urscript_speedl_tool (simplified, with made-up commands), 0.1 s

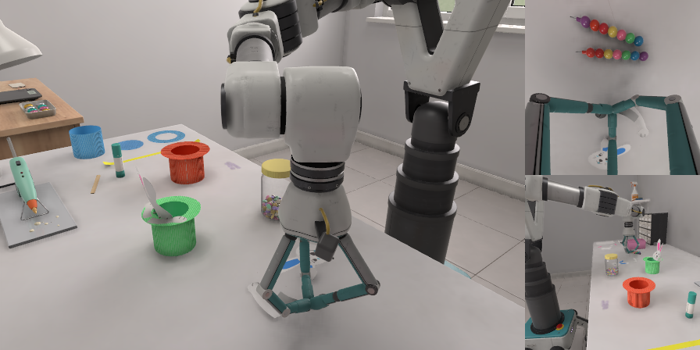R 60 402 418, 0 100 0, -88 0 47, 0, tips 0 -6 166, 4 1 167, -6 3 167. Base. Camera 413, 0 42 91, 100 0 0

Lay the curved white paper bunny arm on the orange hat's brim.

speedl(in_tool([-0.018, 0.027, -0.100, 0.00, 0.00, 0.00]), a=5)
rq_move(255)
set_thumb([0.000, 0.000, 0.000])
set_index([0.000, 0.000, 0.000])
set_middle([0.000, 0.000, 0.000])
set_base([0.000, 0.000, 0.00])
